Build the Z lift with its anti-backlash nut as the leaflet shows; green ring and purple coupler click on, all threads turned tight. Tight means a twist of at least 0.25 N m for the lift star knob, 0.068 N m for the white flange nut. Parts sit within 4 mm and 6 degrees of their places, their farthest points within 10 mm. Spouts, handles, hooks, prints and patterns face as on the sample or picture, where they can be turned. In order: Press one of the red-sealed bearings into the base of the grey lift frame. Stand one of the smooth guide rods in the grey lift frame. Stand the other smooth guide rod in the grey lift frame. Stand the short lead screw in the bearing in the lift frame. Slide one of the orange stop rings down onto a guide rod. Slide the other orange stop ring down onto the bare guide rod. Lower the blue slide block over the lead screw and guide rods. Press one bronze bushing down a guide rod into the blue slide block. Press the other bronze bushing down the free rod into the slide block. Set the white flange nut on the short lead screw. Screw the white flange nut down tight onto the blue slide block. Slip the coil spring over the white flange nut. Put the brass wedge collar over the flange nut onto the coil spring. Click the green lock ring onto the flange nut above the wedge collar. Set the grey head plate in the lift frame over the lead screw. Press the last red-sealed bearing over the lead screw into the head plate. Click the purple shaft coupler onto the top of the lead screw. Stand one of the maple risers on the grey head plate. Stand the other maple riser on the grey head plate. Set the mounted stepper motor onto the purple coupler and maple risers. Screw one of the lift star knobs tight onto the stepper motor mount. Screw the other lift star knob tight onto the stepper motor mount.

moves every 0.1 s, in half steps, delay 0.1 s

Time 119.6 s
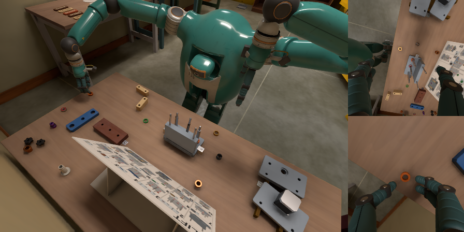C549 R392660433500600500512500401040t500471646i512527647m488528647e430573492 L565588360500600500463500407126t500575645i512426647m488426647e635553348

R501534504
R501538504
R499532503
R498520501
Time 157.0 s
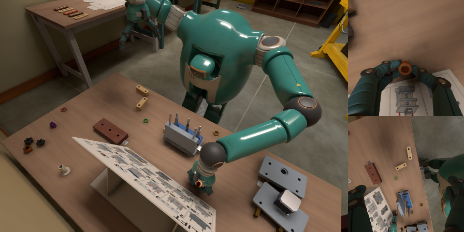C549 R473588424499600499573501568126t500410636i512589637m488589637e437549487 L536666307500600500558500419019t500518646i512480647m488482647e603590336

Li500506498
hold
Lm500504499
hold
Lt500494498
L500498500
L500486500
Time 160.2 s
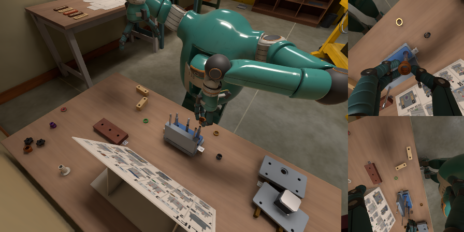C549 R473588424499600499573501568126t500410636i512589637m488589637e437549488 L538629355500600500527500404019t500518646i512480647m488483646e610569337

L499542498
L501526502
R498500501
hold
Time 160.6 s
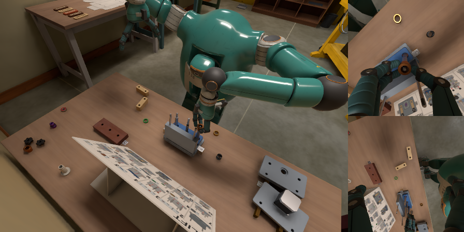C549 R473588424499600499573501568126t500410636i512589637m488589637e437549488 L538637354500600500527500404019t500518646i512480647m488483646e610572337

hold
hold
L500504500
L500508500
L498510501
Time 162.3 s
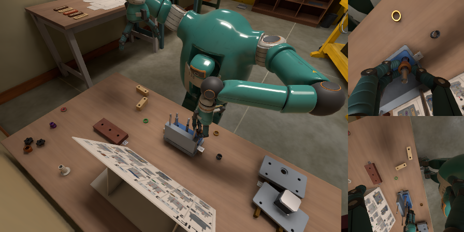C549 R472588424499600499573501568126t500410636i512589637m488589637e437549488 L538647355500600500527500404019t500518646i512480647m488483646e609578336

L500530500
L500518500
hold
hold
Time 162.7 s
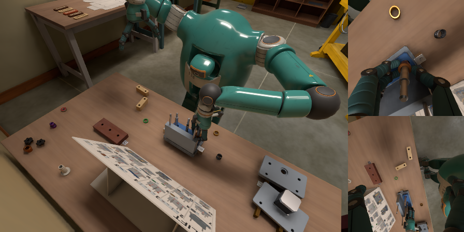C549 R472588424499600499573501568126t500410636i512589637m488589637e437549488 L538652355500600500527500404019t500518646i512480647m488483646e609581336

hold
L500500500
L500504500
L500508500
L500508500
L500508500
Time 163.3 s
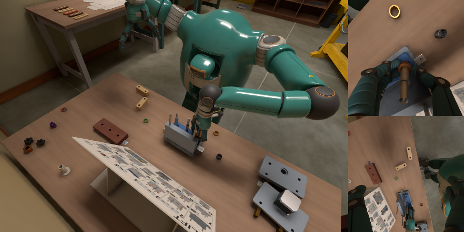C549 R472588424499600499573501568126t500410636i512589637m488589637e437549488 L538653355500600500527500404019t500518646i512480647m488483646e609581336

L501508502
L501508502
hold
hold
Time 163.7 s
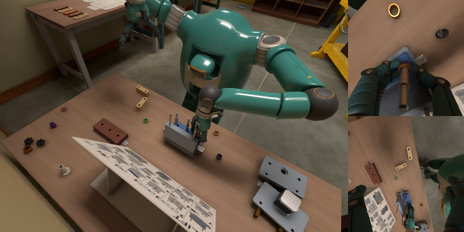C549 R472588424499600499573501568126t500410636i512589637m488589637e437549488 L538654355500600499527499404019t500518646i512481646m488483646e608582336

hold
Lt500496499i500503499m500502499
Lt500499500i500500501m500500501
Lt500502500i500498500m500498500
Lt500503500i500497500m500497500
Lt500504500i500496500m500496500
Lt500503500i500498500m500497500
Li500501500
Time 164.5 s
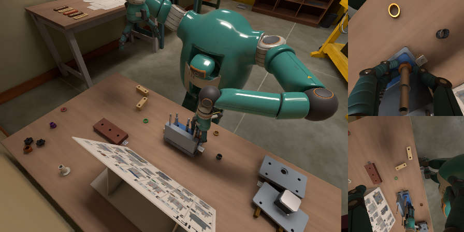C549 R472588424499600499573501568126t500410636i512589637m488589637e437549488 L538654355500600500527499404027t500522646i512477647m488479647e608582336

Lt500502500i500501500
L500496500
L500486500
L502480499e500482500
Re502496499 L502478499m500499500
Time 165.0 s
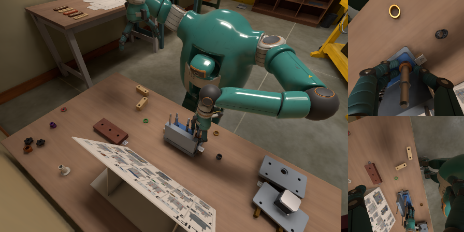C549 R472588424499600499573501568126t500410636i512589637m488589637e437549488 L538652355500600500527500404028t500524646i512478647m488479647e609581336

L502484499
R500498500500500500500
hold
L500500500
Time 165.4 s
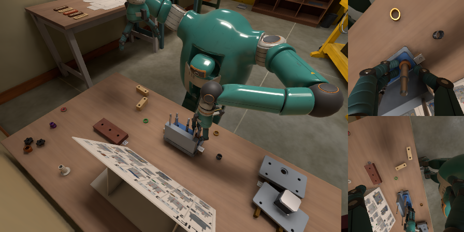C549 R472588424499600500573501568126t500410636i512589637m488589637e437549488 L539650355500600500527500404029t500524646i512478647m488478647e609579336

Lt500494500i500505500m500505500
hold
Lt500494500i500505500m500505500
Lt500495500i500505500m500505500
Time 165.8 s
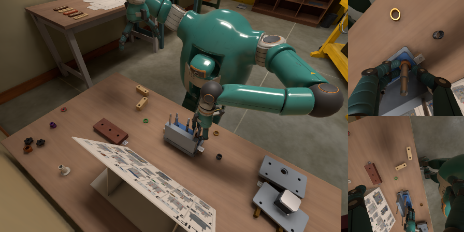C549 R472588424499600500573501568126t500410636i512589637m488589637e438548488 L539650355500600500527500404019t500518646i512482647m488482647e609578336

Lt500496498i500503499m500502499
Lt500490496i500508498m500507498
Lt500496499i500502499m500502499
Lt500492497i500506498m500506498
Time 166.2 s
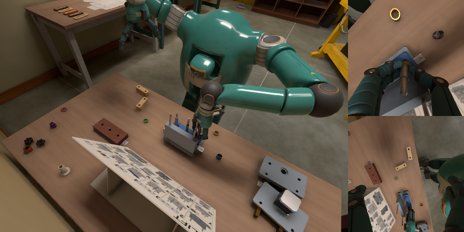C549 R472588424499600500573501568126t500410636i512589637m488589637e437548488 L539650355500600499527499404008t500512644i512487646m488487646e609578336

Lt500492497i500505498m500506498
Lt500493497m500505498
Lt500495498i500504499m500504499
L500504500t500496499i500502500m500503500
L500510500t500497499m500502500
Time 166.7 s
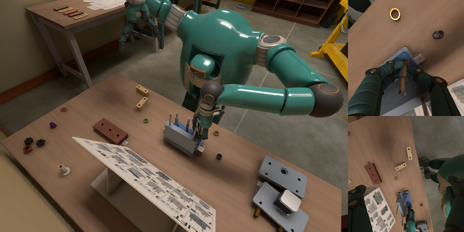C549 R472588424499600500573501568126t500410636i512589637m488589637e437548488 L539650355500600500527500404005t500511644i512489645m488488645e609578336

L500518500t500498500i500501500m500501500
L500524500t500499500i500500501
L500526500t500500501i500499501m500499501
L500526500i500498501m500497501
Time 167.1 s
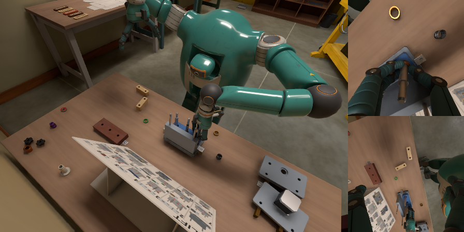C549 R472588424499600500573501568126t500410636i512589637m488589637e437548488 L539653355500600500527500404006t500512645i512489645m488489645e609580336

L502524499t500500499
L504528499t500501500i500496502
L506530498501500497500
R499500496 L508534497t500497499i500498502m500497502
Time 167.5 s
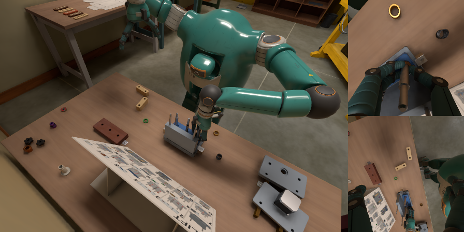C549 R473588424499600500573501568126t500410636i512589637m488589637e438548488 L539654355499600499527500404006t500514645i512490643m488490643e609581336

L509536496t500494498i500500502m500500502
L511536495t500489496i500504501m500503501
Lt500485493i500507499m500507499
Lt500485494i500508499m500507499
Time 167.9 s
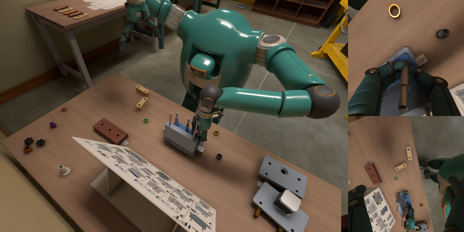C549 R472589424500600500573500568126t500410636i512589637m488589637e437549488 L539654355499600499526500404003t500511644i512491643m488492643e609581336

L509534496t500487494i500507499
Lt500487495i500506500
L509532496
hold
Lt500488495m500505500
hold
Lt500489496i500505500m500504500
Lt500490496
L511534498
Li500504500
Lm500503500
L509536496
Lm500504500
hold
L511534498t500488495i500507500m500506500
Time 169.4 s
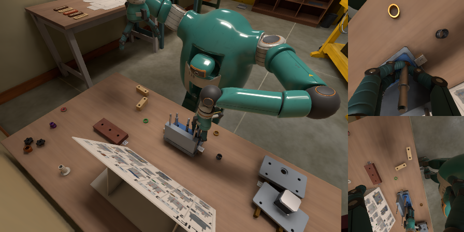C549 R472588424499600500573501568126t500410636i512589637m488589637e438548488 L539654355499600499526500404003t500511644i512491643m488491643e609581336

Lm500506499
Lt500487494
Lt500488495
hold
hold
L509536496
L511538498t500489495i500506500m500505500
L511542498
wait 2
Lt500487495i500507500m500506500
Lt500486494i500507499m500506499
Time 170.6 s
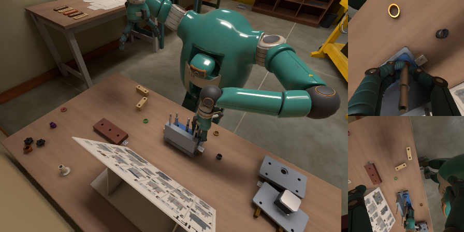C549 R473588425499600500573501568126t500410636i512589637m488589637e438548488 L539654355499600499526499404003t500511644i512491642m488492643e609581336

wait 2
L506526498
L503512498t500489495i500506499m500505499
L502502499t500496499i500502500m500502500
L502496499t500501500i500500499m500499500
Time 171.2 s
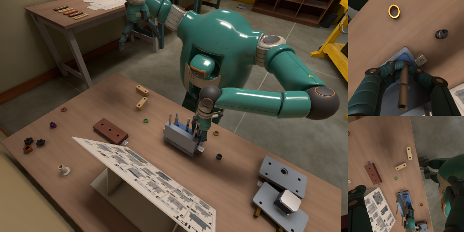C549 R472588424499600500573501568126t500410636i512589637m488589637e437549488 L539654355501600500527500404004t500512644i512490643m488491643e609581335

L502496499i500499499
Li500500499
L500500500
hold
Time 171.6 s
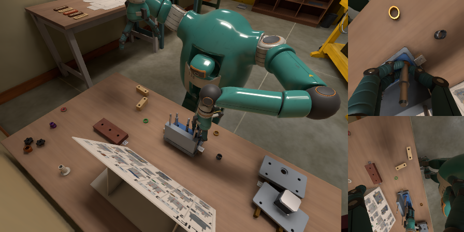C549 R473588424499600499573501568126t500410636i512589637m488589637e438548488 L539653355501600499527499404007t500513644i512489643m488489644e609581336

Rm500499500 Lt500499499m500502499
Rt500502501i500498501m500497501 Li500502499
Rt500507505i500493505m500493505
Rt500512508i500488508m500489508 Lm500503498
Rt500513508i500487508m500488508 Lt500498499i500502499
Rm500490505
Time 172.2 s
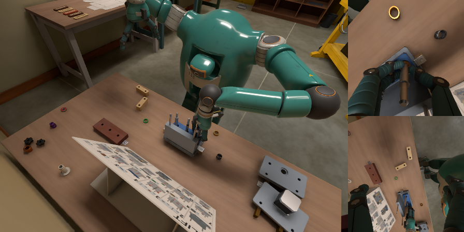C549 R473588424499600499573501568126t500416641i512583641m488584641e438548488 L539653355501600499527499404007t500513644i512489643m488489643e609580336

Li500502499
Lm500503499
Li500503499
R497504499500502500500t500504500i500495500m500495500 L500498500
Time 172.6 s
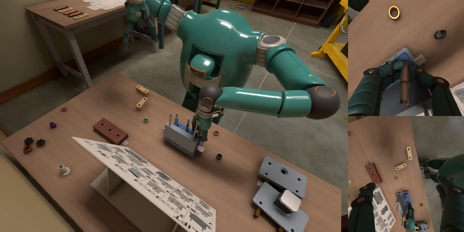C549 R473588424499600500573501568126t500425646i512574646m488574646e438548488 L539653355501600500527499404006t500513643i512489643m488490643e609581336

R484514501500508500500t500512500i500487500m500487500 L500476500t500498499
R468524503502516499500i500488500m500488500 L500446500t500497499
R455534505502522499500t500510500i500489500m500488500 L500418500
R447540505500526500500t500507499i500489500m500488500 L501402502500502500500t500502500i500498500m500498499
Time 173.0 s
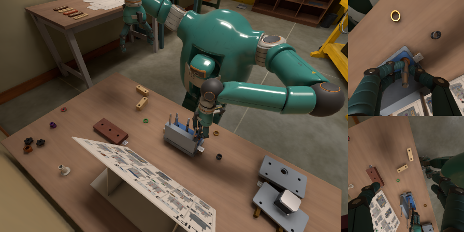C549 R466593425500600500580500560106t500437646i512560647m488560647e437551491 L539642355501600499527499404006t500513644i512490643m488490643e610575336

R452536504500524500500t500506500i500488500m500488500 L511396502500514500500t500515501i500484503m500484502
R463528503500518500500t500506500i500488500m500488500 L525400505502528499500t500521502i500479504m500478504
R480516502t500507500i500488500m500488500 L542406508502534499500i500482503
Rt500508500i500488500m500488500 L553408510502538499500t500509501i500489501m500489502
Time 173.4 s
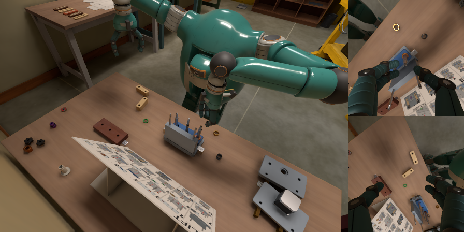C549 R458598425500600500587500549086t500444646i512548647m488547647e436554495 L543622356500600500513500401035t500528645i512475646m488475645e614567338

Rt500508500i500488500m500488500 L558412511502538499500e555458520
Rt500509500i500488500m500488500 L561414511502538499500
Rt500509500i500489500m500494500 L560414510500540500500t500501500m500498500
Rt500509500i500495500m500495500 L556416510500538500500
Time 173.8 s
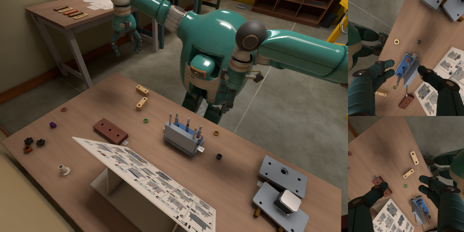C549 R458599426499600500587500549062t500454646i512534647m488533647e436555496 L556602358500600500483500401048t500533646i512468646m488468646e626558342

R500500500500502500500t500510500i500496500m500496500 L546432510501530497500i500499501
R499502498t500512500 L533450506501522497500
R499502498t500503499i500495499m500496499e504494502 L517476503502512499500
Rt500513496i500488497m500488497 L504494499
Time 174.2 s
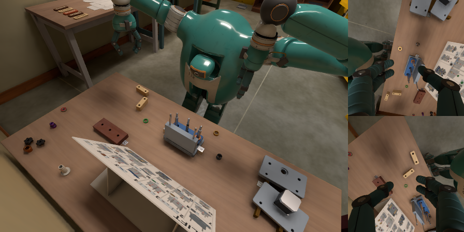C549 R458599425499600500588500548044t500467646i512528647m488528647e436554496 L565589360500600500462500407050t500534646i512467647m488467646e634554347

Rt500504499i500498499m500498499
Rt500513497i500493498m500493498 L499502498
Rt500498502i500506502m500506502
L500500500
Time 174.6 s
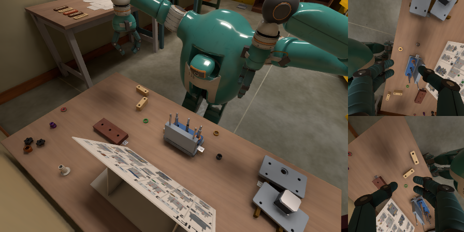C549 R458599425499600500588500548029t500476644i512522645m488522645e436554496 L565588360500600500462501407050t500534646i512467647m488467646e634554347

B501499502
Ri500503500 B502495507
Rm500501500 B505490514
B507484521
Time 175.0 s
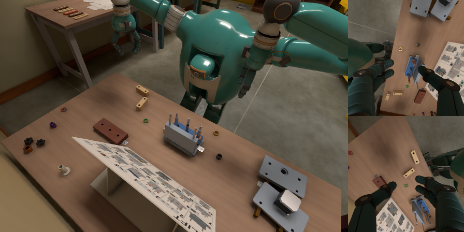C549 R457598423499600500587501550040t500471646i512528647m488528647e433554493 L566588360500600500465500406050t500534646i512467647m488467646e634554349

B510479528
B512475534
B514472540
B516470543
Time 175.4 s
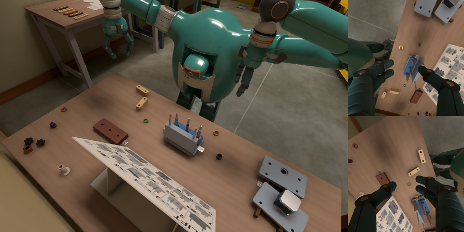C549 R450598416499600500582501557040t500471646i512528646m488528647e423554485 L564588362500600500473500404050t500534646i512467647m488467646e634554355

B517467547
B518465549
B518465550
B518465549
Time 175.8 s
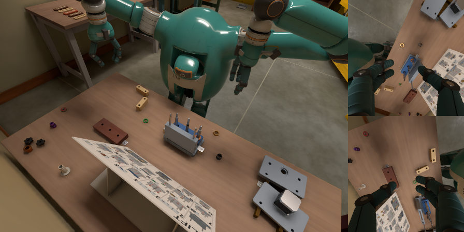C549 R440599400499600500572500570040t500471646i512528646m488528647e400554461 L560588365500600500489500401050t500534646i512467647m488467646e630554371

B517467547
B516469545
B515471541
B513474536
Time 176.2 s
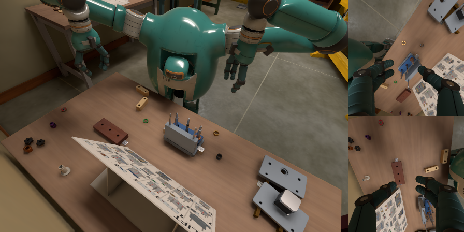C549 R433599384499600500561500579040t500471646i512528646m488528647e385554440 L558588367500600501503501400050t500534646i512467647m488467646e626554383

B511478531
B508483525
B506488517
B504492510
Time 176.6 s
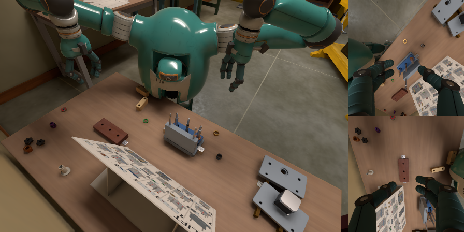C549 R430599375499600500555500584040t500471646i512528646m488528647e378554427 L556588368500600501511501401050t500534646i512467647m488467646e623554389

hold
hold
hold
hold
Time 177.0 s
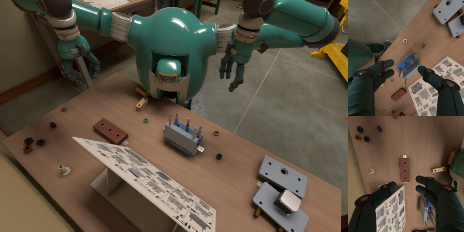C549 R430599375499600500554500584040t500471646i512528646m488528647e377554426 L556588368500600501511501401050t500534646i512467647m488467646e622554390

hold
R481514492500510500500
R464528484500520500500
R447542476500528500500
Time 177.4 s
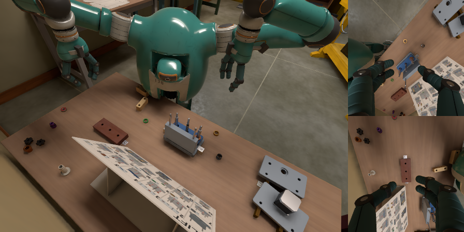C549 R426602373499600500560500580040t500471646i512528646m488528647e376555428 L556589368500600501511501401050t500534646i512467647m488467646e622554390

R434552469500534500500
R428558466500538498500
R426558466500540500500
R426558466498540500500
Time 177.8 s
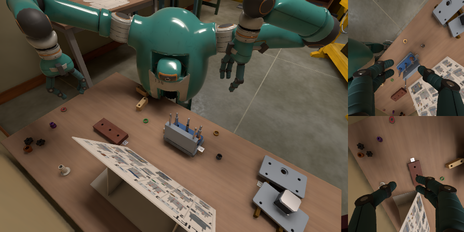C549 R411614366500600501580500560040t500471646i512528646m488528647e374559431 L556588368500600501511501401050t500534646i512467647m488467646e622554390

R428558466498540500500
R426558466498540500500
R426558466500540500500
R428558466500538500500
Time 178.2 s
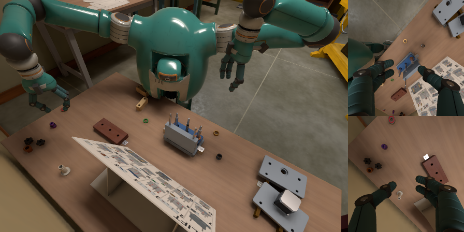C549 R394627359500600500594500533040t500471646i512528646m488528647e373564431 L556588368500600501511501401050t500534646i512467647m488467646e622554390

R428558466498538500500
R428556466498540502500e503514475
R426558466500540500500
R428558466500540500500
